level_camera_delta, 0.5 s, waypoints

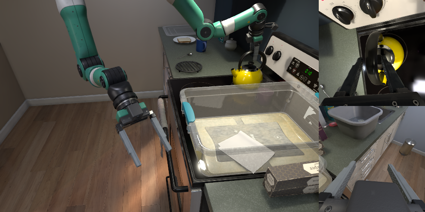R -29 411 387, 46 54 -71, -84 0 -55, 80. L 484 428 1095, 22 92 32, 6 32 -95, 46. Base. Camera 1522, -2 56 83, 100 3 0

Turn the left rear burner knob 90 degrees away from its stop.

R500500500 L504477492496497486500 B500500500
